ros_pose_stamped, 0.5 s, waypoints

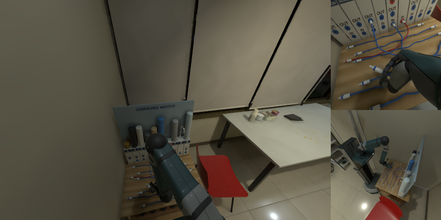R 411 193 855, 13 71 -69, 74 -53 -40, 0, tips 18 35 107, 19 50 108, 7 44 63. Camera 27 156 1775, 83 -16 -54, -19 -98 0
pose: {position: {x: 0.4108, y: 0.1934, z: 0.8549}, orientation: {x: -0.849, y: -0.355, z: -0.215, w: 0.327}}
gripper: {position: 0.0000}
thumb: {thumb_x: 0.0178, thumb_y: 0.0347, thumb_z: 0.1068}
index: {index_x: 0.0193, index_y: 0.0504, index_z: 0.1077}
middle: {middle_x: 0.0065, middle_y: 0.0443, middle_z: 0.0632}

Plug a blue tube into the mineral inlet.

pose: {position: {x: 0.5211, y: 0.1325, z: 0.8729}, orientation: {x: -0.902, y: -0.052, z: -0.231, w: 0.362}}
gripper: {position: 0.0003}
thumb: {thumb_x: 0.0199, thumb_y: 0.0508, thumb_z: 0.0980}
index: {index_x: 0.0225, index_y: 0.0363, index_z: 0.0978}
middle: {middle_x: 0.0065, middle_y: 0.0446, middle_z: 0.0632}
